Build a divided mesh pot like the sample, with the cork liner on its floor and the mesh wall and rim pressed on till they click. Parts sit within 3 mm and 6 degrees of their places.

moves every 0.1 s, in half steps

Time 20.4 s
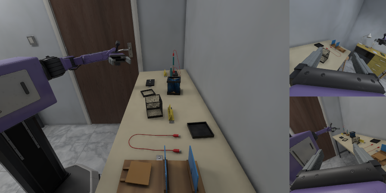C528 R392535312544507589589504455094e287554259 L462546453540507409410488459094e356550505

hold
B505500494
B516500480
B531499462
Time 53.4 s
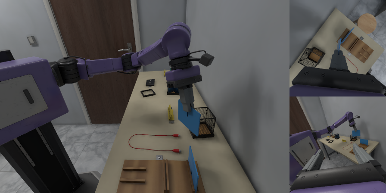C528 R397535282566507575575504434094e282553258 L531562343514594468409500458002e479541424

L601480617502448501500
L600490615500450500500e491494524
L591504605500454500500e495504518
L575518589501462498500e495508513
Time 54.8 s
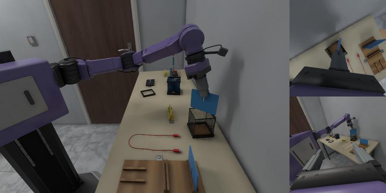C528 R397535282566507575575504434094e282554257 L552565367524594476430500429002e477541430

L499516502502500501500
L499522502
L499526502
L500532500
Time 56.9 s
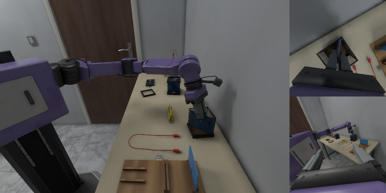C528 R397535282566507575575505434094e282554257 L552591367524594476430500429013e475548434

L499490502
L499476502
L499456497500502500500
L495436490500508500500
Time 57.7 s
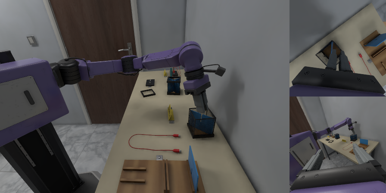C528 R397535282566507575575504434094e282554257 L549578360520594474420501440015e477545429

L447474386504552501500
L447484381504552501500
L445492381504552501500
L443498380502552501500
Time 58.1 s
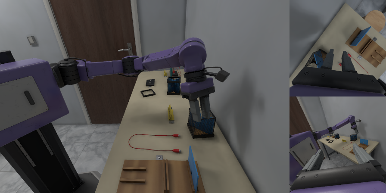C528 R397535282566507575575505434094e282554257 L541575342512595471406501465028e480543418

L445502381502552501500
L444508382502554501500
L448510388502550501500
L452516401502544501500e499500418
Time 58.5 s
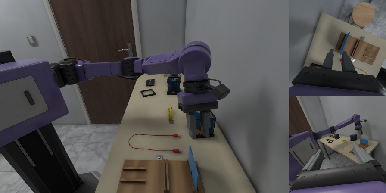C528 R397535282566507575575504434094e282554257 L532576324503595470400501493028e481542405

L463518422500534500500e498508433
L474520445500522500500
L485516466500512500500
L492510482
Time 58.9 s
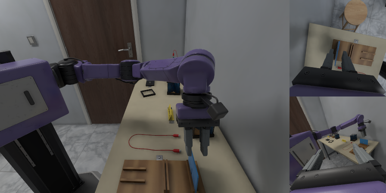C528 R397535282566507575575505434094e282554257 L527578313498596471400500508028e481543396

hold
hold
hold
hold
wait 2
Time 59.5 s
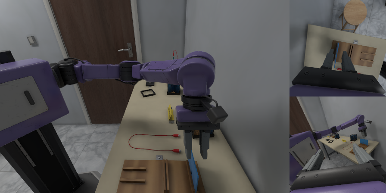C528 R397535282566507575575504434094e282554257 L527579312498596471400500509028e480543395

L499514497
L500530496
L498548493500502500500
L499556491500502500493
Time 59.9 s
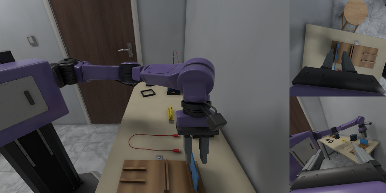C528 R397535282566507575575504434094e282554257 L526584311498596471400500509028e480545395

L500552494
L500540496
L501524498500500500493
hold
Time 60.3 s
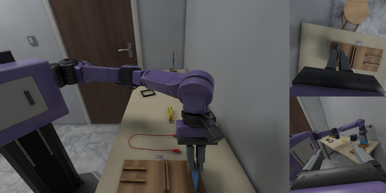C528 R397535282566507575575504434094e282554257 L526590311497596471400500509014e480548395

L500504500500500500495
hold
L500500500500500500497
hold
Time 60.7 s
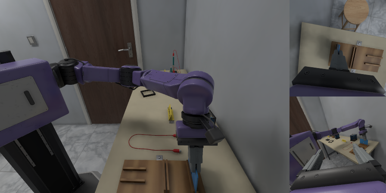C528 R397535282566507575575504434094e282554257 L526590311497596471400500509002e480548395

L500498500500500500497
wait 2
L499500502500500500504
L499498502
L499486502
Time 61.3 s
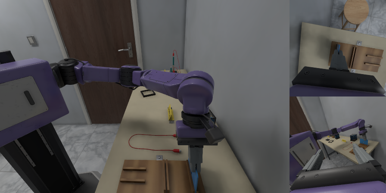C528 R397535282566507575575505434094e282554257 L526590311498596471400500509002e480548395

L500470500500498500500
L501454503500490500500
L505448508500482500500
L511450517500470500500
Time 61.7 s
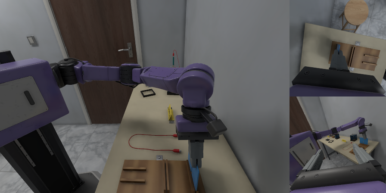C528 R397535282566507575575505434094e282554257 L527585311499596471400500506002e480546395

L515456527500458500500
L518464532500452500500
L520470538500450500500
L522472538500448500500
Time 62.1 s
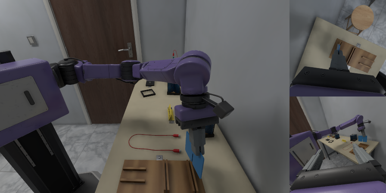C528 R397535282566507575575504434094e282554257 L529578315505596471402500482002e481544400

L523474541500448500500
L522476543500448500500e500502528
L522476543500448500500
L522478545500448500500
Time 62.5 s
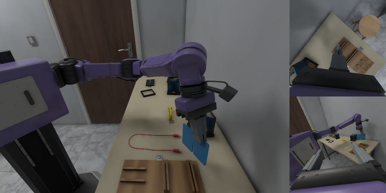C528 R397535282566507575575504434094e282554257 L533574322513596474411500455002e481543404

L522478545500448500500
L522478545500448500500
L523478545500448500500
L523480545502448501500
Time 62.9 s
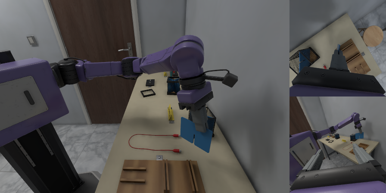C528 R397535282566507575575504434094e282554257 L536571329520596478427500432002e481542408

L523480545502448501500
L523482547500448500500
L521482546500448500500
L521482546500448500500
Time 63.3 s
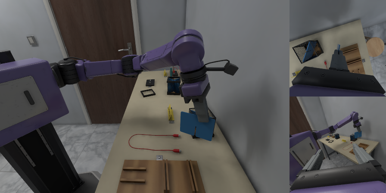C528 R397535282566507575575505434094e282554257 L540568336525596485449500414002e481541410

L522482549500448500500
L520482548500448500500
L522482549500448500500
L520484548500448500500
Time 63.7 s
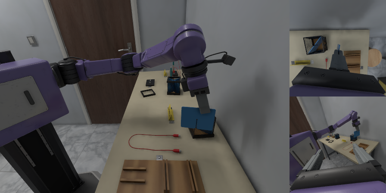C528 R397535282566507575575505434094e282554257 L543565343528596492475500403002e481539412

L520486548502448501500
L520486548502448501500
L520486548500448500500
L520486548500446500500
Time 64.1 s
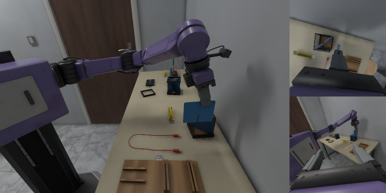C528 R397535282566507575575504434094e282554257 L547563351529596501503500400002e481537413

L522486549500448500500
L519488550500448500500e500496496
L519490550502448501500
L520492548501448498500
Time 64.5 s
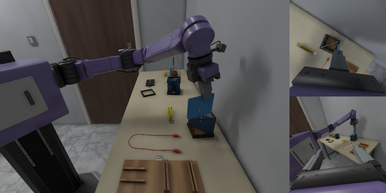C528 R397535282566507575575505434094e282554257 L550561359527596509531500405002e481535412

L520494548503448499500
L518498548500448500500
L518500548500450500500
L516504542500454500500
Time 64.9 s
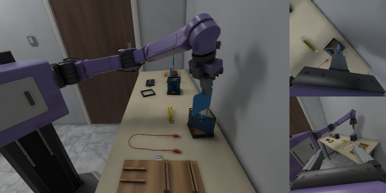C528 R397535282566507575575505434094e282554257 L553561366524596516556500417002e481534411

L514510537500460500500
L511516528500472500500
L506520519
L504516512500492500500
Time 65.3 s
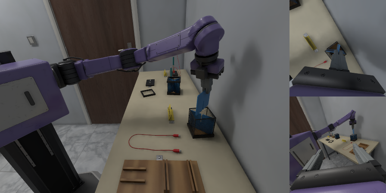C528 R397535282566507575575504434094e282554257 L555563371520596520570500428002e481534410

hold
hold
L500500500
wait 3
L500508500
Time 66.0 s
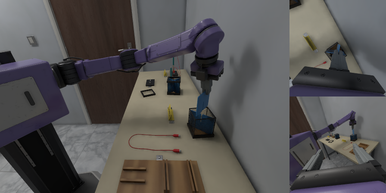C528 R397535282566507575575505434094e282554257 L555564372520596520571500430002e481535410

L500516500501500498500
L500524500
L500530500
L498542499
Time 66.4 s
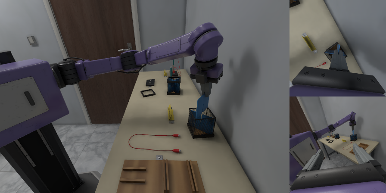C528 R397535282566507575575504434094e282554257 L555567372521596521571500430002e481536411

L498554499
L498560499
L499560502
L499560502
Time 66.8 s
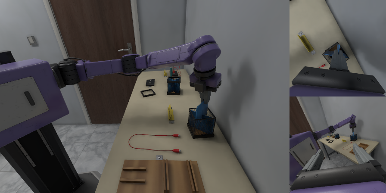C528 R397535282566507575575505434094e282554257 L555576372521596521571500430002e481541413

L500558500
L500560500
L500558500
L500550500
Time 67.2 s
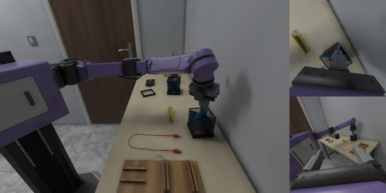C528 R397535282566507575575504434094e282554257 L555585372521596521571500430002e480545414

L500536500
L500522500
hold
hold
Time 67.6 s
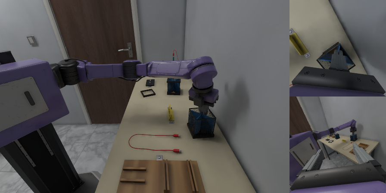C528 R397535282566507575575504434094e282554257 L555590372521596521571500430002e480547415

hold
L498502499502500501511
hold
hold
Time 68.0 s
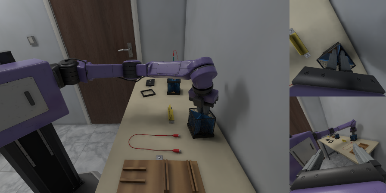C528 R397535282566507575575505434094e282554257 L555590372521596521571500430013e480547414

L500500500500500500500
L500496500
L500484500
L499470502
L497452507500496500500
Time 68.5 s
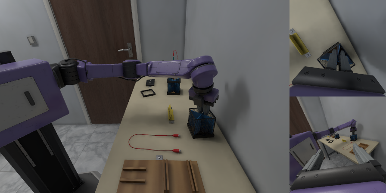C528 R397535282566507575575505434094e282554257 L555588372521596521571500430013e480546414

L491442518500492500500
L472446545500484500500e492484544
L455458575500476500500
L438476603500468500500
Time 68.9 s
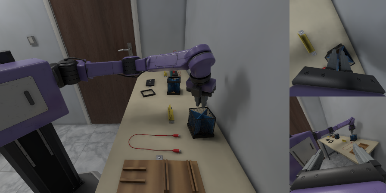C528 R397535282566507575575504434094e282554257 L552580377519596522576500435013e480543420

L429490619500464500540
L422502627502460501540
L419508630501460503540
L417514629501460503540
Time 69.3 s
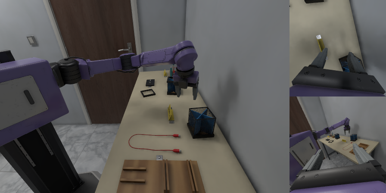C528 R397535282566507575575504434094e282554257 L541579396515595526587499451065e473543439

L418518631501460503529
L418522631501460503500
L418522631502458501500
L417524629502458501500
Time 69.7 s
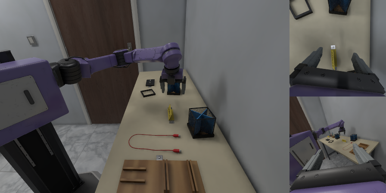C528 R397535282566507575575504434094e282554257 L529582416509595529595500470094e461539455

L418526627502460501500
L418528627499460502500
L418528627499460502500
L420530626499460502500e398478553
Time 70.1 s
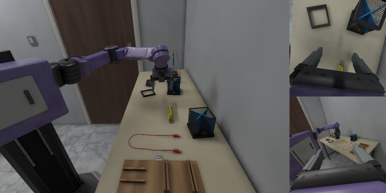C528 R397535282566507575575504434094e282554257 L516586436503595530600500492094e446535467

L420532626502460501500e399482545
L421534624502460501500e405486537
L423536618502462501500e410492530
L430534606500466500500e419494523
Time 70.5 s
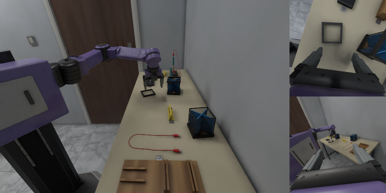C528 R397535282566507575575505434094e282554257 L504592456496595531599500513094e430533474

L440534591500472500500
L455528567
L470524544
L484514524
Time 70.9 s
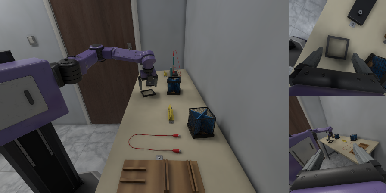C528 R397535282566507575575504434094e282554257 L496596468493595530597500525094e421533476

L493508512
hold
hold
L500500500
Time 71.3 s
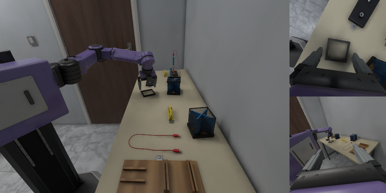C528 R397535282566507575575504434094e282554257 L496597470492595530597500525094e420533477

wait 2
L501512503499498502500
L500528506
L501544509
L498554510
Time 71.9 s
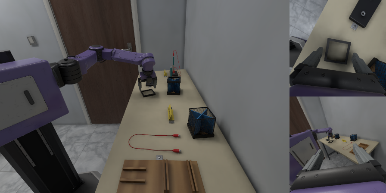C528 R397535282566507575575504434094e282554257 L496601470491595530597501526094e421534477

L499550508
L498538506
L499524504
hold
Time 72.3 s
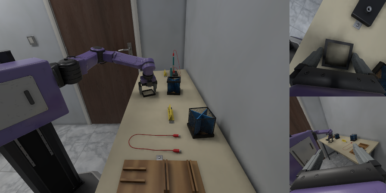C528 R397535282566507575575504434094e282554257 L495607471491595530597501526094e421536477

hold
L500502500
hold
L500502500500500500460
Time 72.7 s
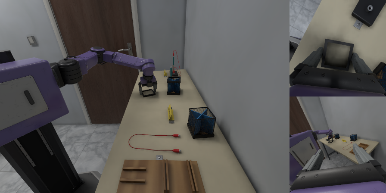C528 R397535282566507575575504434094e282554257 L495608472491595529597501526094e421536477

L500500500500500500460
L500500500500500500460
L500500500500500500490
L500500500500500500490
L500500500500500500490
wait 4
L500486500500502500500
L503470497500506500500
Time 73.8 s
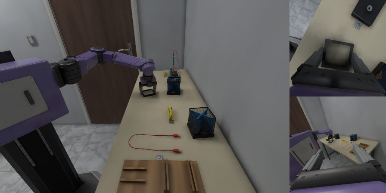C528 R397535282566507575575504434094e282554257 L495607472492595530597501526087e421536477

L512448481500518500500
L522434464500532500500
L535432441500542500500
L546436423500550500500
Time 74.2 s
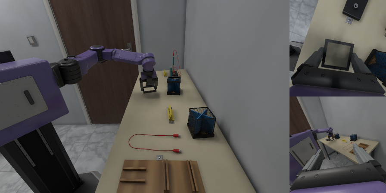C528 R397535282566507575575504434094e282554257 L499598466497595530600501509087e422534476

L553444411500552500500e547486488
L555452405500552500500e555488485
L557458400500552500500e560494482
L558464398500552500500e564498479
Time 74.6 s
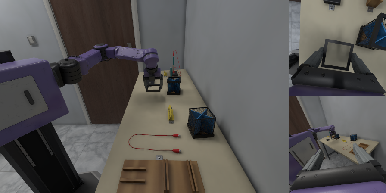C528 R397535282566507575575505434094e282554257 L508590451505595530598501481087e430532474

L559468396500554500500
L559472396500554500500
L559474394498554499500
L559474394498554499500
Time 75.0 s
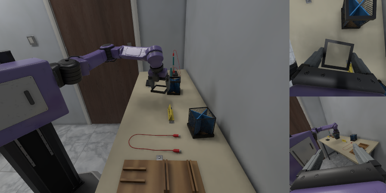C528 R397535282566507575575504434094e282554257 L517586435513595528588501453087e441533470

L560476392498554499500
L560478392499554497500
L560480392501552498500
L560482392501552498500
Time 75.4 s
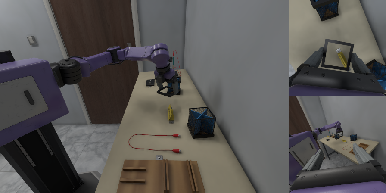C528 R397535282566507575575504434094e282554257 L526582418521595522571501430087e452536463

L560482392500552500500
L559484390498554499500
L559484390498554499500
L559486390499554497500
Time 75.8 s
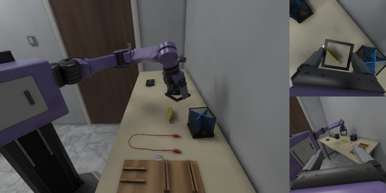C528 R397535282566507575575504434094e282554257 L536580401526595515548501413087e463540454

L559488390499554497500e554522424
L559488390499554497500
L556492391498552499500
L556494393500552500500
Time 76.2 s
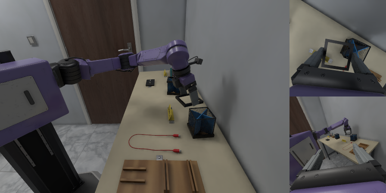C528 R397535282566507575575504434094e282554257 L545578383529595507522500402087e471543441

L551498400500546500500
L546500413501538498500
L534504432499526497500
L526506454
